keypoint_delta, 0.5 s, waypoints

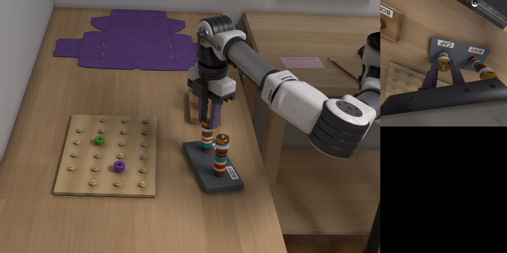R 90 762 1271, 0 100 1, 66 0 -75, 28. Base. Camera 866, 3 52 85, 100 -6 0

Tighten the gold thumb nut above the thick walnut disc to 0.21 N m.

R500499499546500497457500505 B499500500
